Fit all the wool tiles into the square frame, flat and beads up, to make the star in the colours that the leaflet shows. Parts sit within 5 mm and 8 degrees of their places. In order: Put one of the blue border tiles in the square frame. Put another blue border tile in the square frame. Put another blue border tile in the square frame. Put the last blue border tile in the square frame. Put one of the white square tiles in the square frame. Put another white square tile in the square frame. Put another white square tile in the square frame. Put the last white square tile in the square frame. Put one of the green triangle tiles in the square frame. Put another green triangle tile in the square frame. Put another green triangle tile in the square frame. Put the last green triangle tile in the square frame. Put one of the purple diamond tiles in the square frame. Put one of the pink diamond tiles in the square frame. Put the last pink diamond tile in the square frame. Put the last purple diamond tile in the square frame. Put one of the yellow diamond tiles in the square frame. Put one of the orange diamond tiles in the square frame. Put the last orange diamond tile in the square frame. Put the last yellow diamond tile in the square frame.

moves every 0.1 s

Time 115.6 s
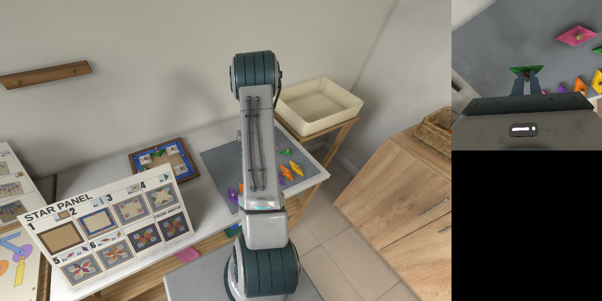C548 R525682407501600500600499506012e514555352

R454500501500519501500
R454500501500519500500
R453500501500519500500
R453501500500520500500
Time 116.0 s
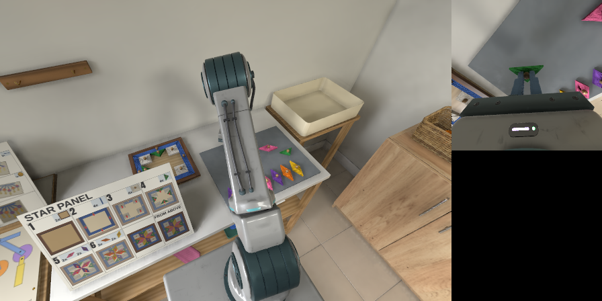C548 R506682408501600500598499478012e500557350

R454501500500520500500
R454500501500519500500
R454500501500519500500
R453500501500519501500
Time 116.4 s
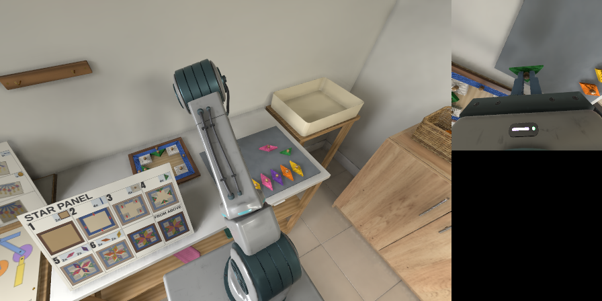C548 R486682408501600499587498451012e485560347

R454500501501519501500
R454500500500519500500
R453500501500519500500
R454501501500519500500
